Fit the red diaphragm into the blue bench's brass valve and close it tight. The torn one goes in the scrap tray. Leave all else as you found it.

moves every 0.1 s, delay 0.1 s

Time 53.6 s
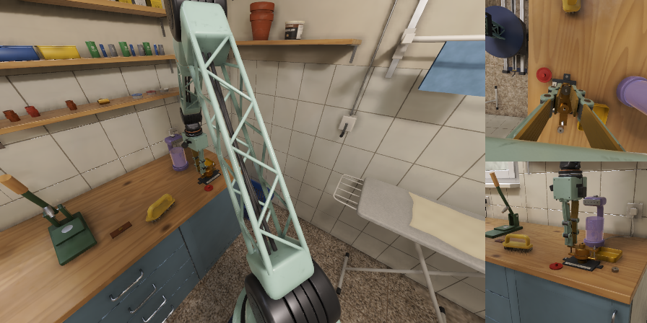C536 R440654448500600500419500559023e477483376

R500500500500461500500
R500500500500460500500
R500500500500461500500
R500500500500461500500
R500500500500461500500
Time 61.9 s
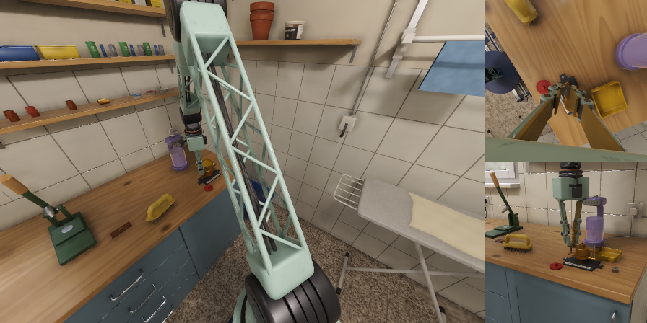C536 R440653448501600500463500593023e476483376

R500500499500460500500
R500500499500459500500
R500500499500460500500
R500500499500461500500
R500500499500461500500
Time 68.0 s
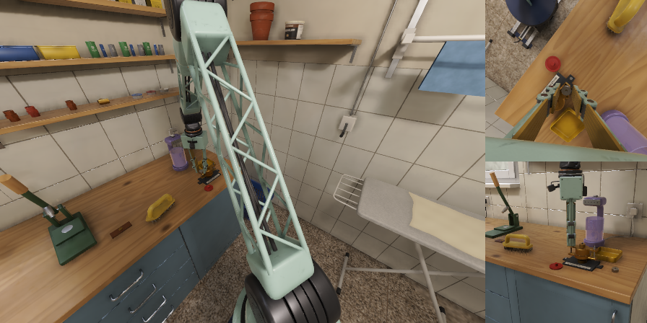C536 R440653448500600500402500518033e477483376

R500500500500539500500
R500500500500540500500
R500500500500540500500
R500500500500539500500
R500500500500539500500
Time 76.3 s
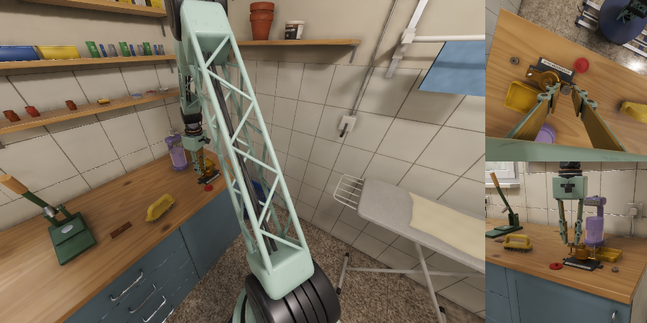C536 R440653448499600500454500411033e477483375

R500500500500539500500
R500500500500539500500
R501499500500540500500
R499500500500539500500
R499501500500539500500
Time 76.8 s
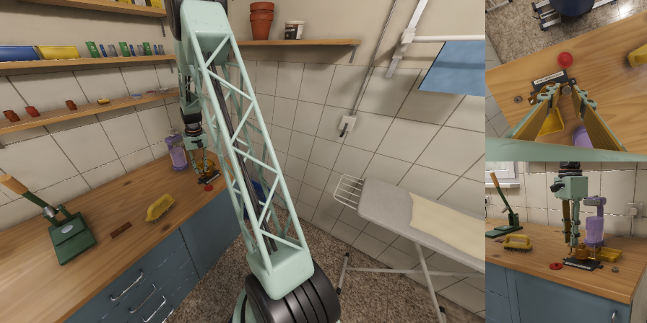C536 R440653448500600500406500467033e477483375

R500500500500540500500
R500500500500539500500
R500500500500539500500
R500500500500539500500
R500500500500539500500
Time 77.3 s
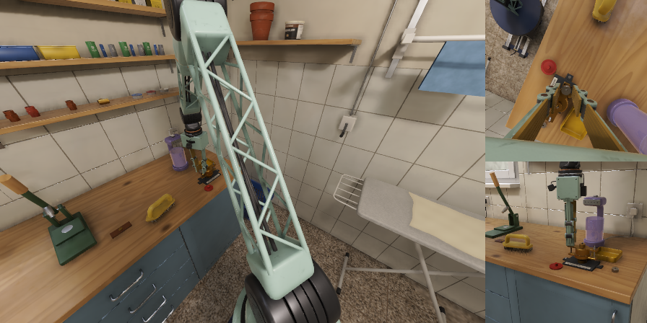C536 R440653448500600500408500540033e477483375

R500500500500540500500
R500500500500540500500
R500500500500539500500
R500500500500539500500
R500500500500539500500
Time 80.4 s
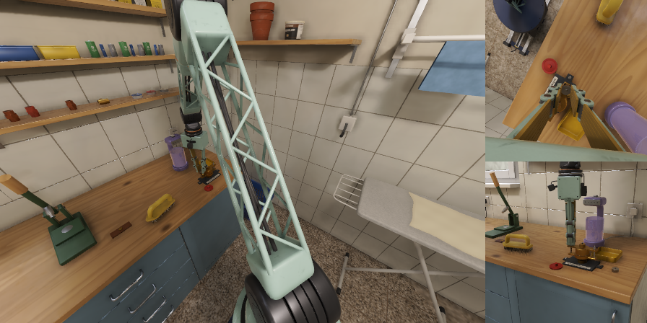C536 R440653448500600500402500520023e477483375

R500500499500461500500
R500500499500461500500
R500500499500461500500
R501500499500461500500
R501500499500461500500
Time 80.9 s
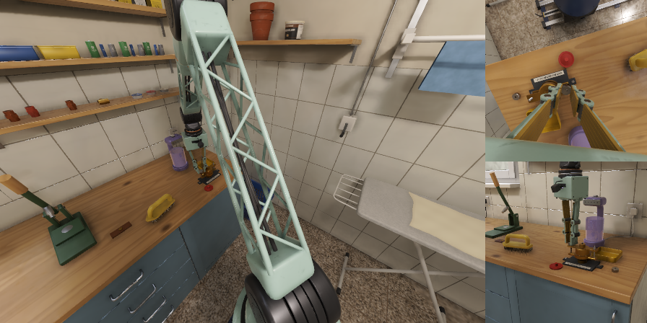C536 R440653448500600500415500448023e477483375

R501500499500460500500
R501500499500460500500
R501500499500461500500
R501500500500461500500
R501500500500460500500
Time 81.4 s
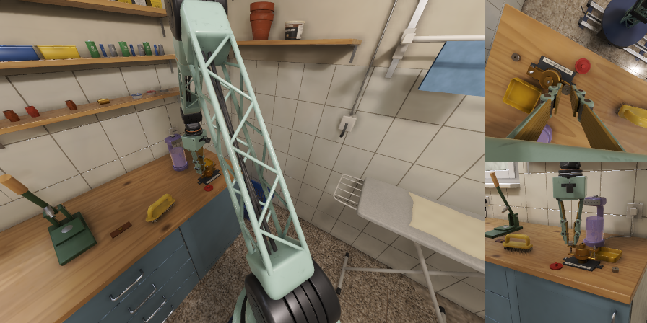C536 R440653448499600500474500404023e477483375

R501500500500460500500
R501500500500461500500
R501500500500461500500
R501500500501461500500
R501500500501460500500
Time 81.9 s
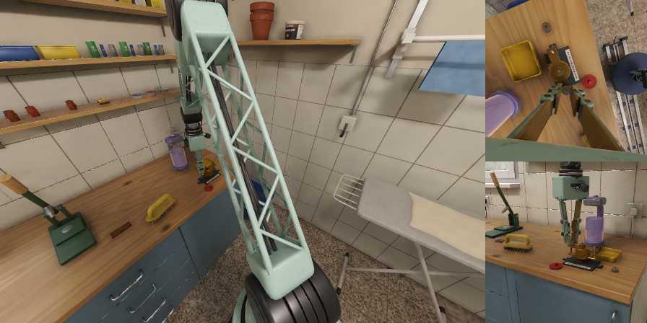C536 R440653448499600499547500412023e477483376

R501500500500460500500
R501500500500460500500
R501500500501461500500
R501500500501461500500
R501500501500461500500
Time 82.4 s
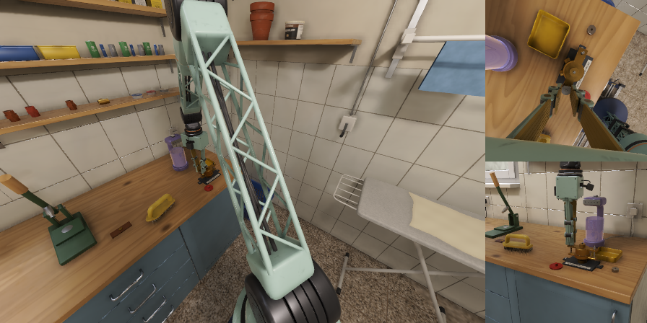C536 R440653448500600500595500468023e477483375

R500500501500463500500
R500500501500467500500
R500500501501476500510
hold
R500500501500498500500
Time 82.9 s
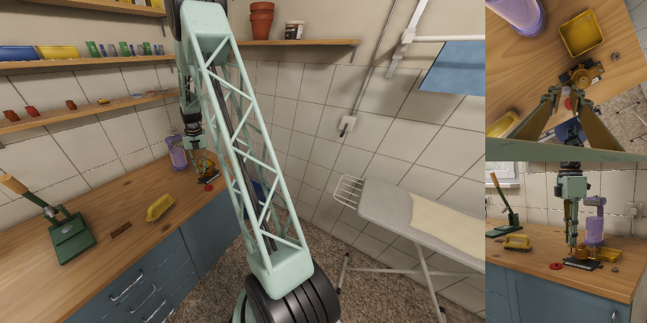C536 R440653448500600500597500525025e477483376

R500500500
hold
hold
hold
R500500500500513500500
R500500500500525500500
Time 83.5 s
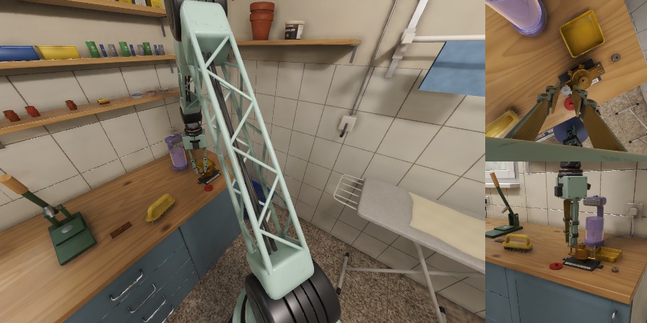C536 R440653448500600499597500523033e477483376

R500500500500533500500
R500500500500538500500
R500500500500539500500
R500500500500539499500
R500500500500539499500
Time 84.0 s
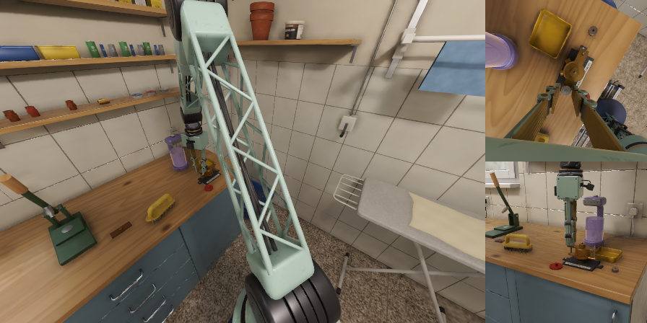C536 R440653448500600499590500457033e477483376

R500500500500540500500
R500500500500540500500
R500500500500539500500
R500500500500539500500
R500500500500539500500
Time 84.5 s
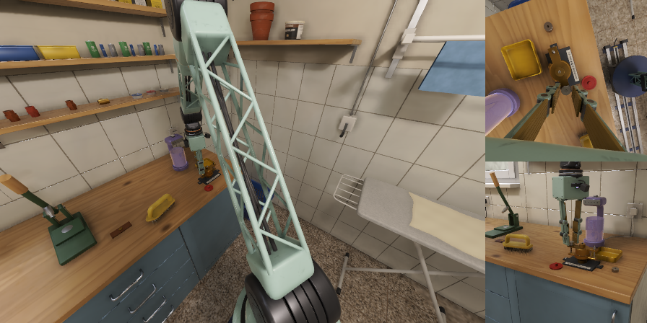C536 R440653448500600499536500407033e477483376

R500500500500539499500
R500500500500539499500
R500500500500539500500
R500500500500540500500
R500500500500540500500
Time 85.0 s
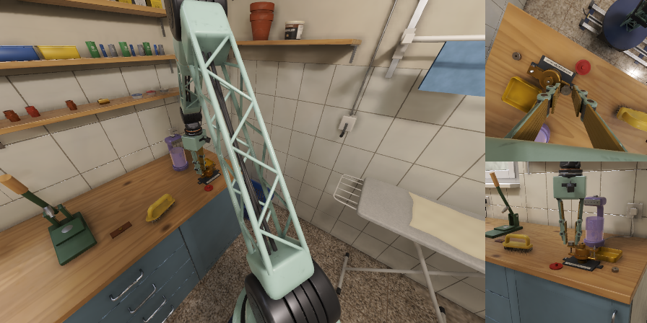C536 R440653448500600500463500407033e477483375

R500500500500539500500
R500500500500539500500
R500500500500539500500
R500500500500539500500
R500500500500539500500
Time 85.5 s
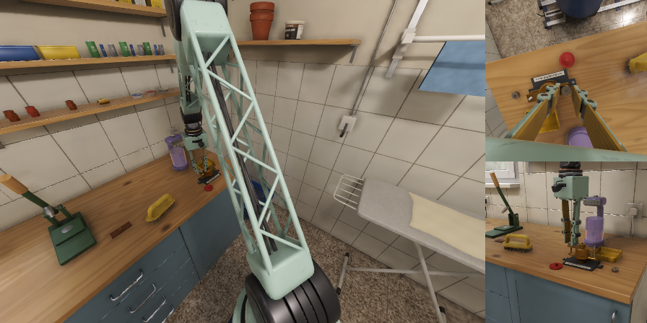C536 R440653448500600500413500451033e477483375

R500500500500539500500
R500500500500539500500
R500500500500539500500
R500500500499540500500
R500500500499540500500
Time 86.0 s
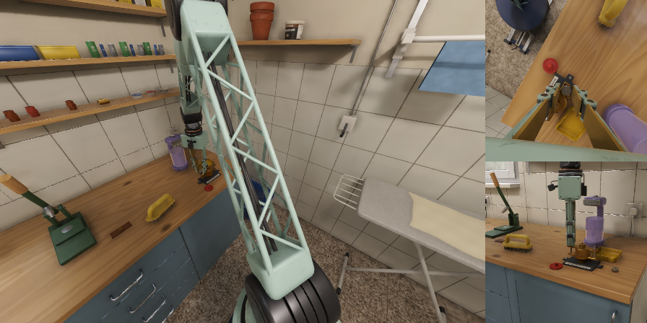C536 R440653448500600500405500531033e477483375

R500500500500539499500
R500500500500539499500
R499500500500539500500
R500500500500539500500
R500500500500539500500
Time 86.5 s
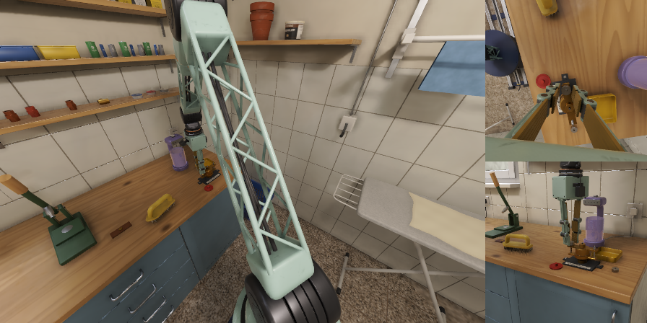C536 R440653448500600499452500588033e477483376

R500500500500539500500
R500500500500539500500
R500500500500539500500
R500499500500537500500
R500500500500531500500
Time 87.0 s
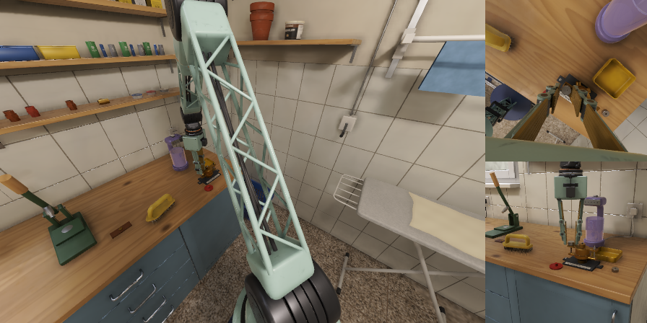C536 R440653448499600499524501597033e477483376

R500500500500522499467
R500500500500512499500
R500500500500505500500
R500500500
hold
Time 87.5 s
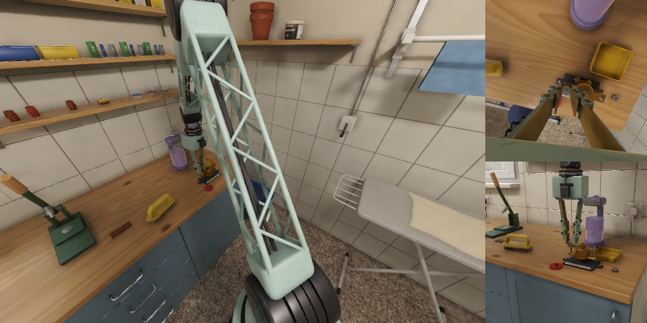C536 R440653448500600500551501586023e477483375

hold
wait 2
R500500500500488500500
R500500500500475500500
R500499500500467500500
R500499500500463500500
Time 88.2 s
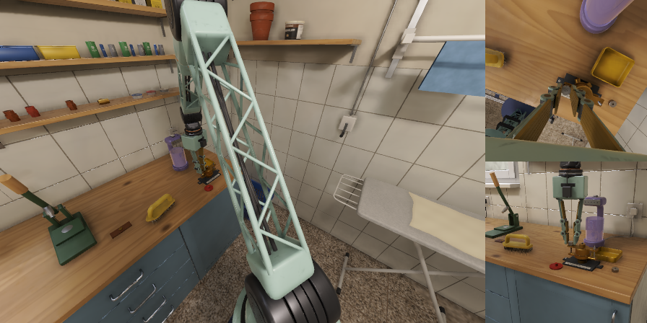C536 R440653448500600500534500594023e477483375

R500499500500460500500
R500498500500459500500
R500498500500459501500
R500498500500459501500
R500497500500460500500
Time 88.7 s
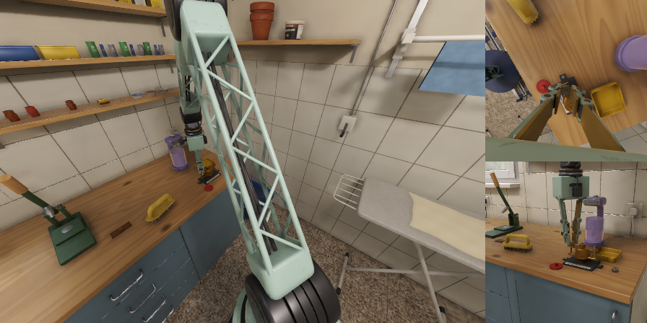C536 R440653448500600500461500592023e477483375

R500497500500460500500
R500497500500460500500
R500497499500460500500
R500497499501459500500
R500497499500459501500
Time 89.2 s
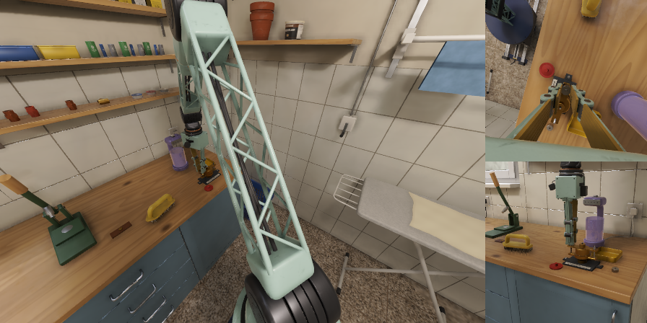C536 R440653448500600499408500539023e477483375

R500497499500459500500
R500497499500460500500
R500497499500460500500
R501497500499460500500
R500497499500459500500
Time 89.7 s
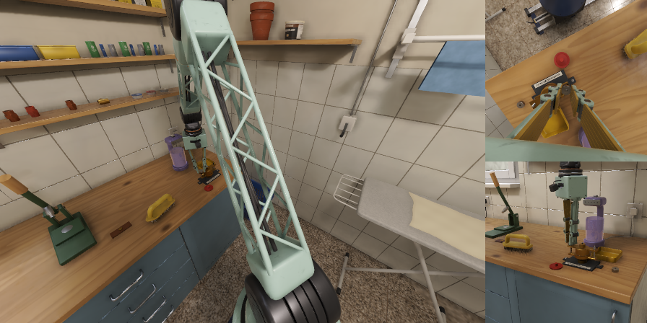C536 R440653448500600500407500464023e477483375

R500497499500459500500
R500497499500459500500
R501497500500459500500
R501497500500459500500
R501497500500459500500
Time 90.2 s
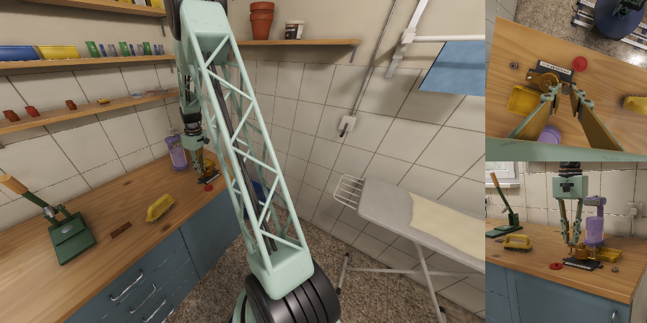C536 R440653448500600500460500408023e477483375

R500497500500460500500
R500498500500460500500
R500501500500460500500
R500501499500460500500
R500500500500459500500
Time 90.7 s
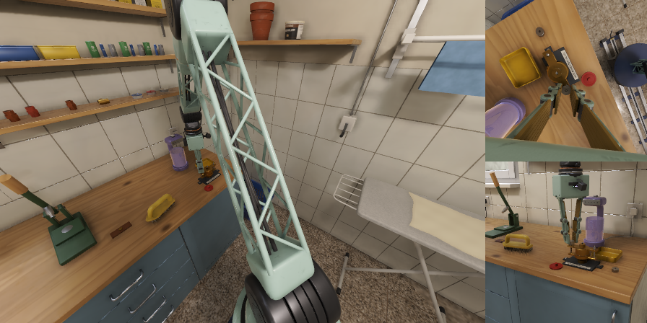C536 R440652448500600500528500404023e477482375

R500500500500459500500
R500500500500460500500
R500500500500460500500
R500500500500460500500
R500500500500461500500
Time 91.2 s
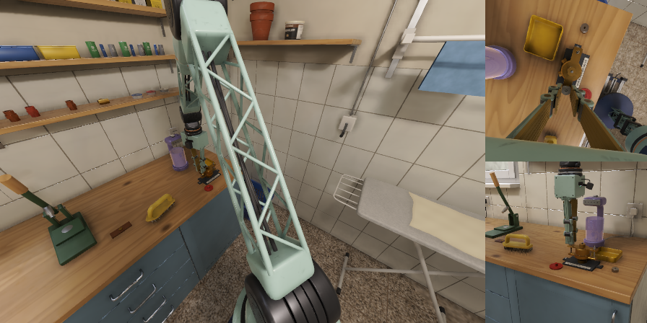C536 R440652448500600500591500458023e477483375

R500499500500463500500
R500499500500467500500
R500500500500476500500
R500500500500489500500
hold
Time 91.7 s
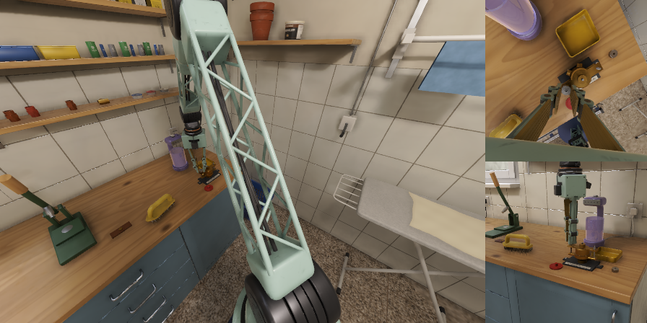C536 R440652448500600500598500520023e477482375

hold
hold
R500493500500506500500
R500487499500513500500
R500483496500522500500
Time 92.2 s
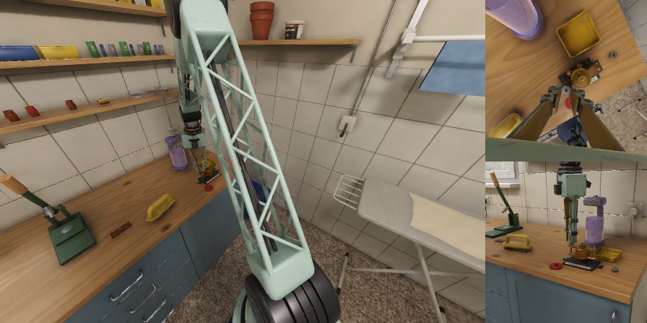C536 R440650448500600500599500516023e477482374

R499486492499528500500
R498490485499533500500
R498495479500535500500
R498500476500536500500
R497501476499536500500
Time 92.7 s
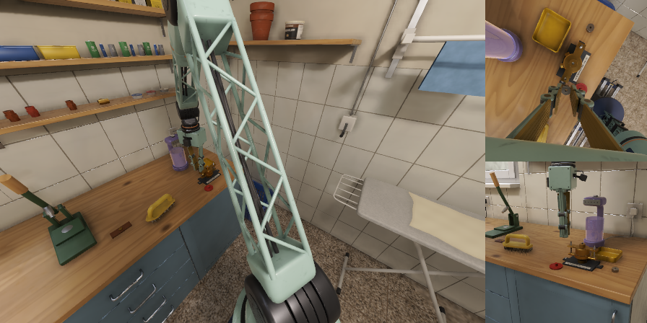C536 R439645441500600501591501459023e479477368

R497502477498537500500
R497504476498537500500
R497506477499536500500
R497508478499536500500
R498512480499537500500
